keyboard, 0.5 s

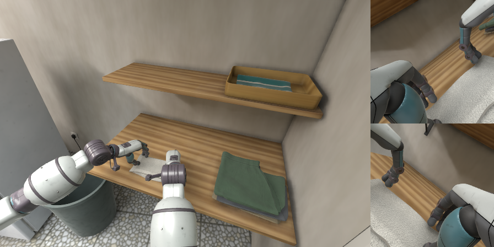R -48 683 593, 0 94 34, 2 -34 94, 34, tips 21 31 153, 30 85 155, 6 86 154. L -217 683 653, 22 94 27, -59 35 -73, 34, tips 21 -31 153, 30 -85 155, 5 -85 154. Base. Camera 1504, 1 57 82, 100 -2 0

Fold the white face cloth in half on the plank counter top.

R> f9 L> f9
